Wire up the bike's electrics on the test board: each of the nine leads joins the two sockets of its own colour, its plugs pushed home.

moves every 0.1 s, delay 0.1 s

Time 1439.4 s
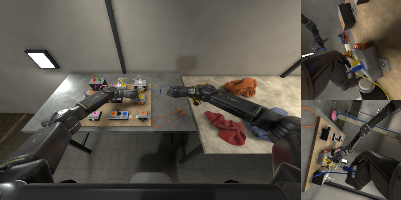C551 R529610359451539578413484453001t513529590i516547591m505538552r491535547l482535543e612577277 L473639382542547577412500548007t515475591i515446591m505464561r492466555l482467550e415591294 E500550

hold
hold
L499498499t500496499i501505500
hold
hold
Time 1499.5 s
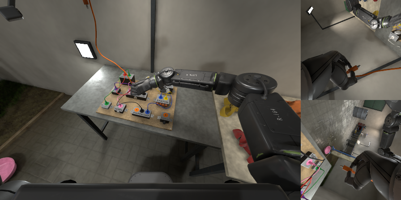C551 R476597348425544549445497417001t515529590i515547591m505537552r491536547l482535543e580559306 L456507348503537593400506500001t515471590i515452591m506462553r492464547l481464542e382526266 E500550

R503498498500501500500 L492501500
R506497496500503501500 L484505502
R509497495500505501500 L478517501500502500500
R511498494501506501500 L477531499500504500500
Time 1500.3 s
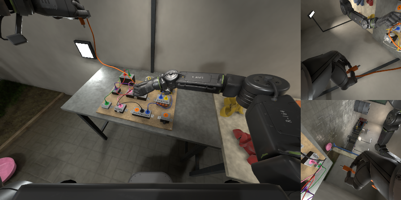C551 R482597346429543557436497423001t515529590i515547591m505537552r491536547l482535543e589558302 L448524347508537593400506506001t515471590i515452591m506462553r492464547l481464542e376539258 E500550

R532506487501512501500 L508569484500505501500t500491496i502509495
R535507486501512502500 L510569484500505501500t501490495i502510494
R537508486501512502500 L510569484499505500500t501488494i502512493
R537509486501511501500 L511569485499505500500t502489495i502510494
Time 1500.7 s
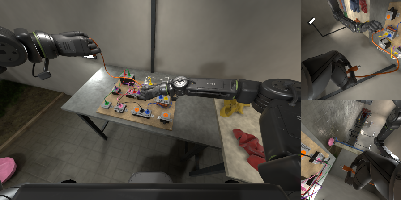C551 R492599343437541566426497432001t515529590i515547591m505537552r491536547l482535543e600559295 L450547343513536592401506512001t514471589i516452591m506462553r492464547l481464542e373548252 E500550

R537509486501511501500 L512569485499505500500t502488495i502511493
R537510486501511501500 L513569485500505500500t502489495i500510494
R537510486501511501500e519507480 L513569486500505500500t502491496i500509495e500508502
R536510486501511501500e526509468 L514567487500505500500t502490495i501510494e501505504
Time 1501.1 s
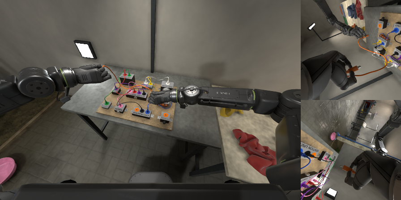C551 R505602339446539574418497442001t515529590i515547591m505537552r491536547l482535543e610561285 L454570338518537591402506517001t514471590i518452591m506462553r492464547l481464542e372552249 E500550

R533509487500510501500e523510469 L513560489t502488494i500511493e503507512
R529508489500509501500e519512470 L512553490499504501500t503486493i503512492e503510514
R526507490501508500500 L511548492499503501500t503485492i503514491
R526507490501508500500 L512550493500504501500t503487493i502513492
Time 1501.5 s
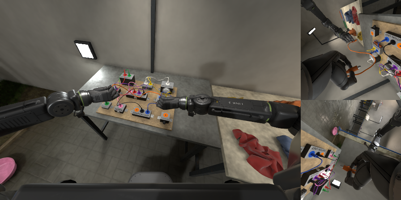C551 R515605335454538580412496452001t515529590i515547591m505537552r491536547l482535543e617563276 L458590335523536590403506522001t515471590i516452591m506462553r492464547l481464542e373555253 E500550

R529509489501509500500 L513556494500504500500t502492496i502508495
R532510488501510501500 L516561496500504500500t501494498i501506497
R535512487502511501500 L518565499500504500500e514540524
R535512487502512501500 L521565506500505500500t501492496i501508495e518550523
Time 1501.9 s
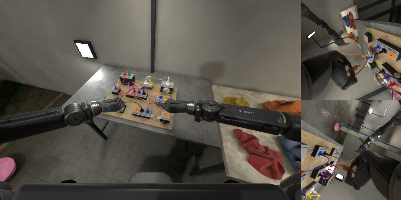C551 R525608332463537585408496461001t515529590i515547591m505537552r491536547l482535543e622567264 L462608334527536589404506527001t515471590i516452591m506462553r492464547l481464542e376561262 E500550

R536513487502512501500 L522563514499505500500t501489495i502509495e523547529
R532513487502512501500 L523554522499505500500t501488493i502511493e528535537
R530514488501512500500 L522542529500504501500t501486493i502512493e530521542
R526514490501511500500 L520528532t502485492i502514491
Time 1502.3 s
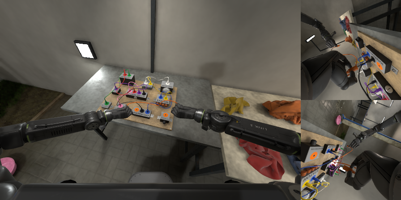C551 R537612328474535590404495474001t515529590i515547591m505537552r491536547l482535543e625573250 L470629339533537587406507533001t515471590i517452591m506462553r492464547l481464542e384575273 E500550

R522513491501511500500 L516518531500501501500
R517512492502509500500 L513511526t503484492i501515491
R513511494502508500500 L509506520i503515491
R509510495501506500500 L507503515500500500500
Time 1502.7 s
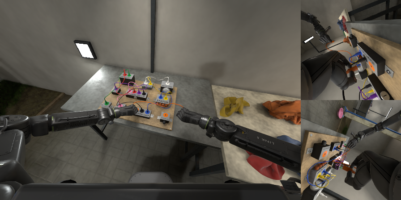C551 R544616326484534593401496485001t515529590i515547591m505537552r491536547l482535543e625578240 L475636349534537587406506534000t514470590i516452591m506462553r492464547l481464542e391577282 E500550

R506509496 L505502512t503487493i502513492
R504507497500503500500 L503502508t502492496i501508496
Lt502493497i501507497
hold
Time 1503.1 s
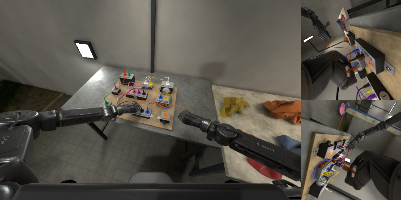C551 R546619325489534593401496490001t515529590i515547591m505537552r491536547l482535543e624581237 L477637353534537586406506534001t515471590i515452591m506462553r492464547l481464542e394577285 E500550

Lt501492496i502508496
hold
L500499499
hold
